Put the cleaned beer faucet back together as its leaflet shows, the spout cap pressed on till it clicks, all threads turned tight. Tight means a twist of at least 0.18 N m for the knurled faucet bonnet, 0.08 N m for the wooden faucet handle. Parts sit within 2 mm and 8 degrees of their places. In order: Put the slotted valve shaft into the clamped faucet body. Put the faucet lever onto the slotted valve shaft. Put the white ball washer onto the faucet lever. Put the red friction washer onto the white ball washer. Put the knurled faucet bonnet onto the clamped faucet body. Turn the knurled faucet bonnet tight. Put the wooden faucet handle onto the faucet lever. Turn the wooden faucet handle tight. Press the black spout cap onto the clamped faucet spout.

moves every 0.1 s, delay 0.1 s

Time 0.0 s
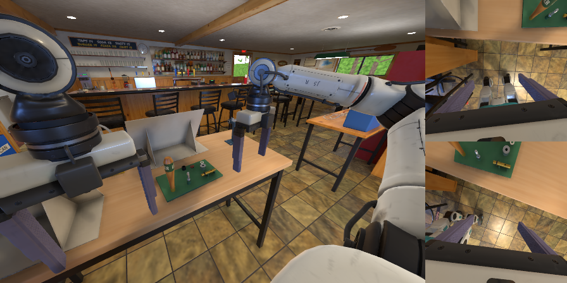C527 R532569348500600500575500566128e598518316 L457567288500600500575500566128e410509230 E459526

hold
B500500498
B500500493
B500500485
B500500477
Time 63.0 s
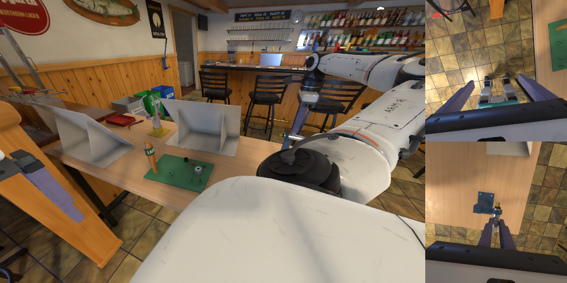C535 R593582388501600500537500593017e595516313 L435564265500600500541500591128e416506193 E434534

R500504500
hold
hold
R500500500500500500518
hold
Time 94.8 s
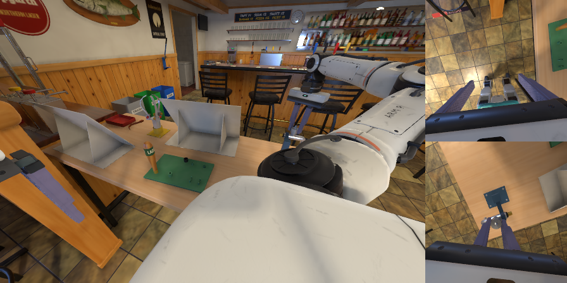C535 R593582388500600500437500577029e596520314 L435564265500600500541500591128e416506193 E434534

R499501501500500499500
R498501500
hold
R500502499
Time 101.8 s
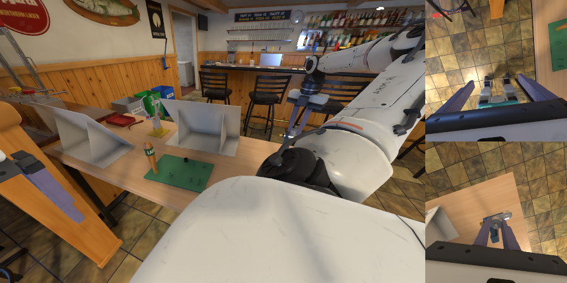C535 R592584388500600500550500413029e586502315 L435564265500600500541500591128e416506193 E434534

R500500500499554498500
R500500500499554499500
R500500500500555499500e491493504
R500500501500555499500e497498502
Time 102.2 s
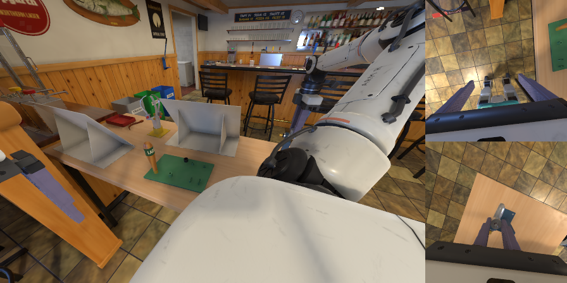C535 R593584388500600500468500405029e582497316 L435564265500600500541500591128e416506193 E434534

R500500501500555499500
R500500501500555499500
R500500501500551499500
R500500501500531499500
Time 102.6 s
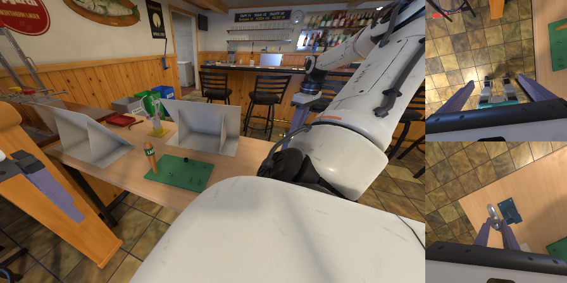C535 R593584388500600499409500459029e578494318 L435564265500600500541500591128e416506193 E434534

hold
hold
R500500501500500499500
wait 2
R500500501501500500510
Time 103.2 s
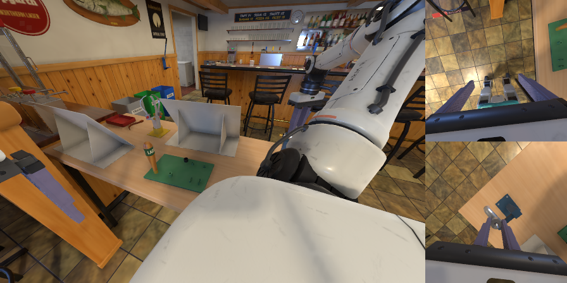C535 R593584388500600499405500467029e577494319 L435564265500600500541500591128e416506193 E434534

R500500501501500500509
hold
hold
hold
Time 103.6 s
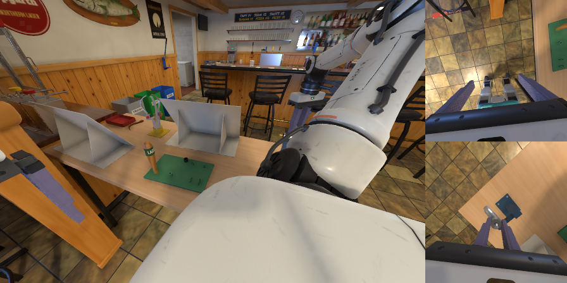C535 R593584388500600499405500468038e577494319 L435564265500600500541500591128e416506193 E434534

hold
R500500500500496500500
R500500500500476500500
R500500500500455500500
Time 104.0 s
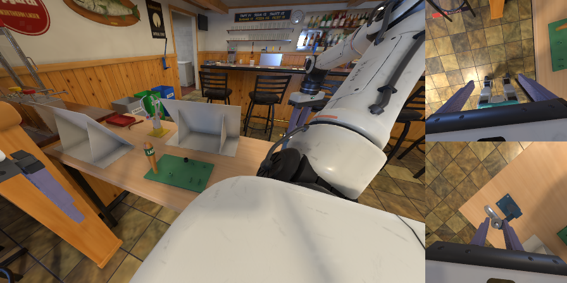C535 R592584388500600500412500453038e579495318 L435564265500600500541500591128e416506193 E434534

R500500500499446500500
R500500499499445501500
R500500500500445501500
R500500500500444501500
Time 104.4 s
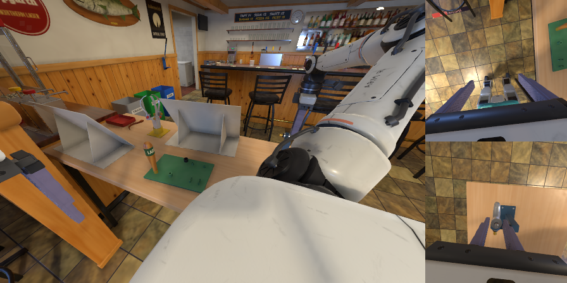C535 R593584388500600500476500403038e586501315 L435564265500600500541500591128e416506193 E434534

R500500500499444500500e509512498
R500500500500445500500
R500500500500445501500
R500500500499445501500e507511499
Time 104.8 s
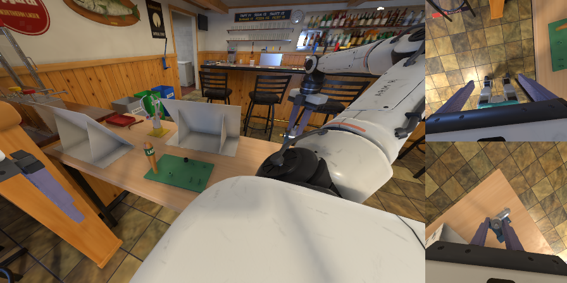C535 R593583388500600500558500419038e590507314 L435564265500600500541500591128e416506193 E434534

R500501500499445500500
R500500500500444500500
R500500500500444501500
R500500499499445501500
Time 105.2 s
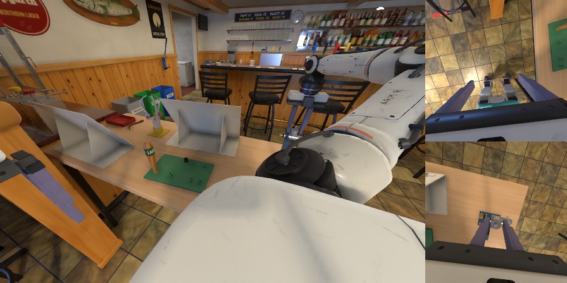C535 R593584388500600500600500491038e593512314 L435564265500600500541500591128e416506193 E434534

R500500500500445500500e503507501
R500500501500444500500
R500500500500444501500
R500500500500445501500
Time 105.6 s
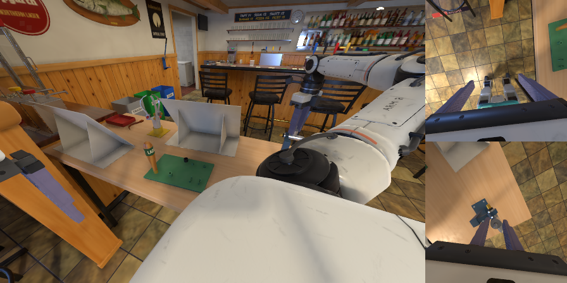C535 R593583388500600500572500569038e595516314 L435564265500600500541500591128e416506193 E434534

R500500500500445500500
R499500500500444500500
R500500499499444501500
R501500500499445501500
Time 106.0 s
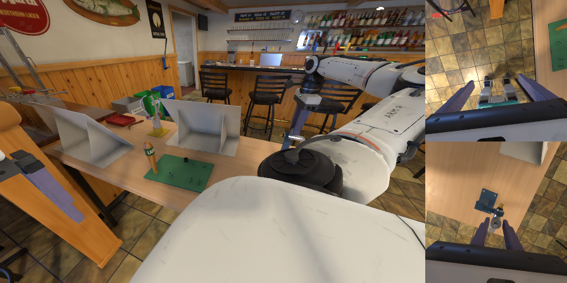C535 R593583388500600499495501600038e597521314 L435564265500600500541500591128e416506193 E434534

R500500500500445500500e501503500
R500500500500445500500
R500500500500445501500
R500500500500448501500
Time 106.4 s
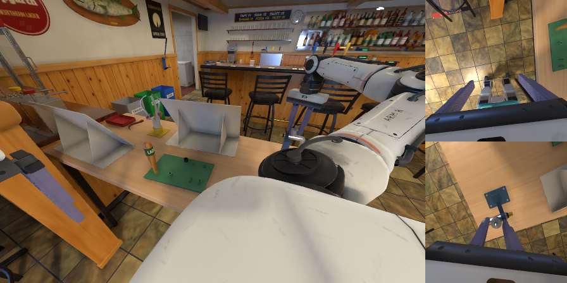C535 R593583388500600499422501562038e597523314 L435564265500600500541500591128e416506193 E434534

R500500500500468500500
R500500500500489500500
hold
hold
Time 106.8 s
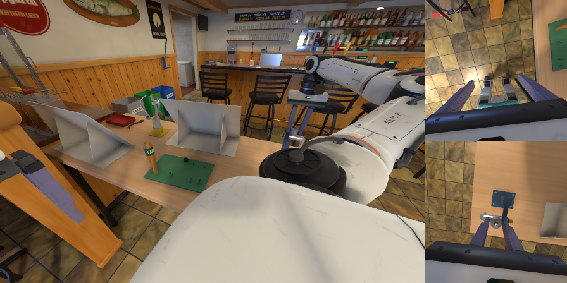C535 R593583388501600499407501537038e597524314 L435564265500600500541500591128e416506193 E434534

hold
hold
R500500500500500500462
hold
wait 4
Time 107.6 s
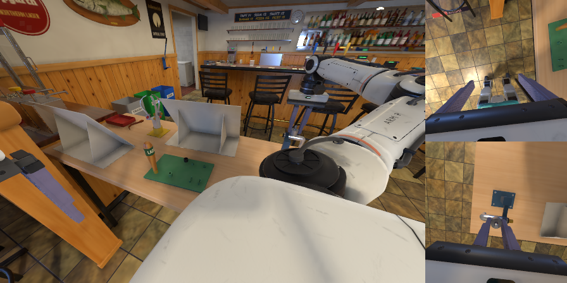C535 R593583388500600499407501537029e598524314 L435564265500600500541500591128e416506193 E434534

R500500500500514500500
R500500500500537500500
R500500500500553499500
R500500500500557499500
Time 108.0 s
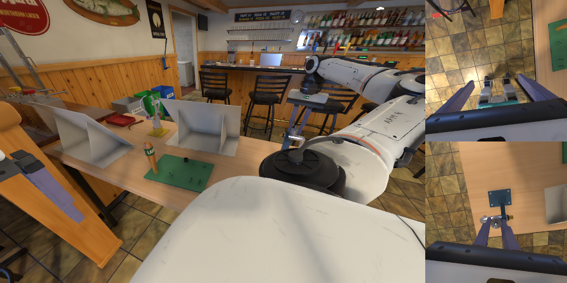C535 R593583388500600499435501576029e597523314 L435564265500600500541500591128e416506193 E434534

R500500500500557499500e497489499
R500500500500558499500
R500500500500558499500
R500500500500558499500
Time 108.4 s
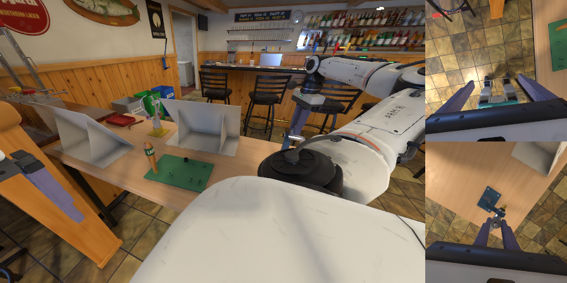C535 R593583388500600500518500598029e596519313 L435564265500600500541500591128e416506193 E434534

R500500501500558499500
R500500501499558499500
R500500501500558499500
R500500501500558499500e494487501
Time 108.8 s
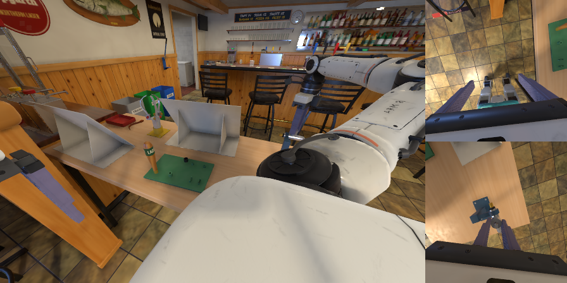C535 R593583388500600499588501547029e595516313 L435564265500600500541500591128e416506193 E434534

R500500501500558499500
R500500501500557498500
R500500501500557498500
R501500501500558498500
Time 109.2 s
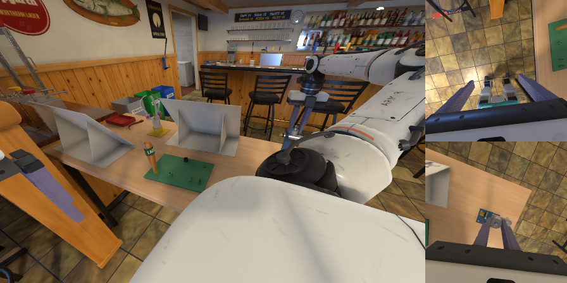C535 R592583388499600499592500462029e592510314 L435564265500600500541500591128e416506193 E434534

R501500501500558498500e491484502
R501500501500558498500
R501500501500558498500
R501500501500558498500
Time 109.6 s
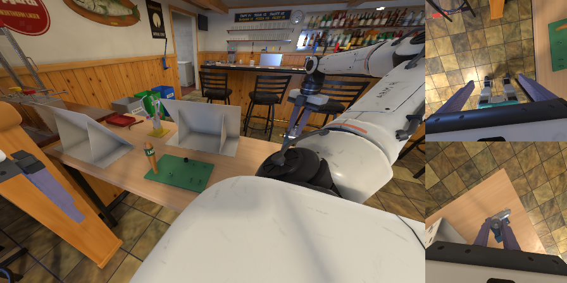C535 R592584388500600500528500404029e589505314 L435564265500600500541500591128e416506193 E434534

R501500501499558499500e486485505
R501500501499558499500
R501500500499558499500
R501500500499557499500
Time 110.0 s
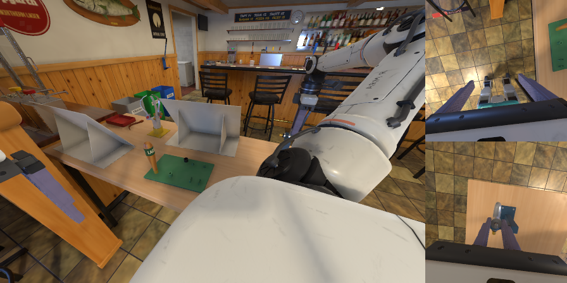C535 R592584388500600500443500418029e583499316 L435564265500600500541500591128e416506193 E434534

R501500500499557499500
R501500500500558499500e481487508
R501500500500545499500
R501500500500521499500
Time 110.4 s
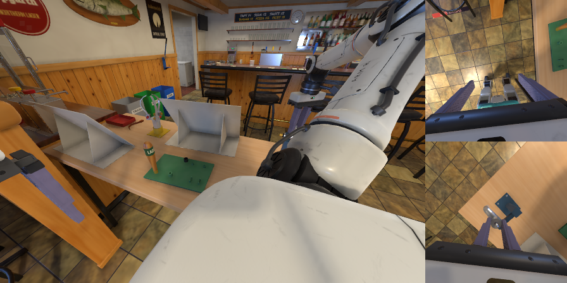C535 R593583388499600500401499485029e577493319 L435564265500600500541500591128e416506193 E434534

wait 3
R500500500500500499510
R500500500500500499509
hold
hold
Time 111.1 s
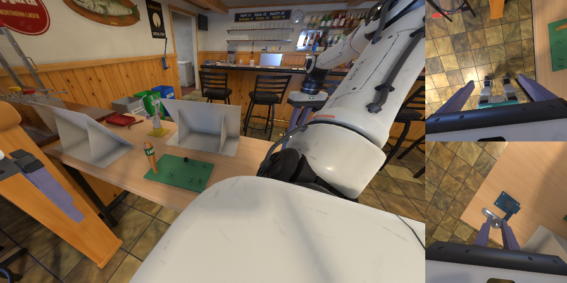C535 R592584388499600500401499489031e576493319 L435564265500600500541500591128e416506193 E434534

hold
hold
R500500500500486500500
R500500500499463500500
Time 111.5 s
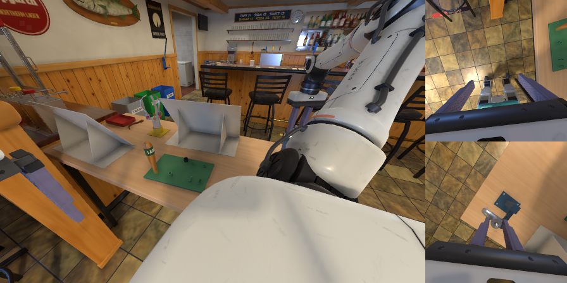C535 R593583388500600500401500486038e577494318 L435564265500600500541500591128e416506193 E434534

R500500500499448500500
R501500500500443501500
R500500500500442501500e515512495
R500500500500443501500
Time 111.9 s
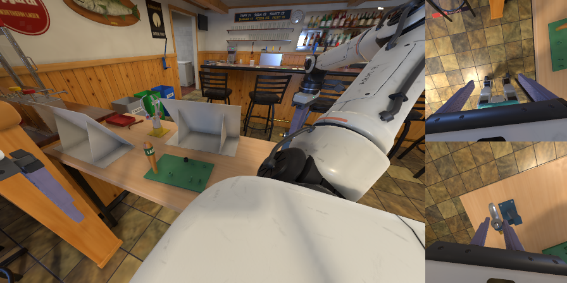C535 R593583388500600499440500420038e584499316 L435564265500600500541500591128e416506193 E434534

R500501500499443501500
R500501500500443501500
R500500500500442500500e509511497
R500500500500442500500
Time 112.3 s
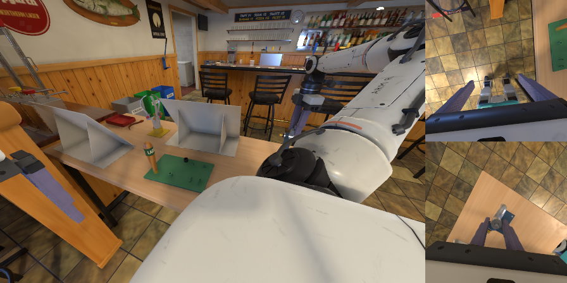C535 R593584388500600500524500403038e589505314 L435564265500600500541500591128e416506193 E434534

R499500500499443501500
R500500500499443501500
R500500500500443500500
R500500500500443500500e505509499
